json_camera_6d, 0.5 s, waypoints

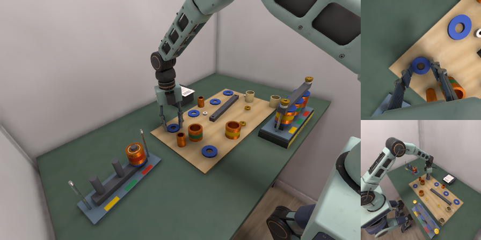R -33 21 752, 9 82 57, 96 -23 18, 55. Base. Camera 1276, -9 -82 -57
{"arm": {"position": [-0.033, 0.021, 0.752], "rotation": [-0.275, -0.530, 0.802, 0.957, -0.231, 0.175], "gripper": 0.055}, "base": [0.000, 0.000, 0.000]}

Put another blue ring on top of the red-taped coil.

{"arm": {"position": [-0.054, -0.063, 0.673], "rotation": [-0.275, -0.531, 0.802, 0.957, -0.230, 0.175], "gripper": 0.050}, "base": [0.000, 0.000, 0.000]}
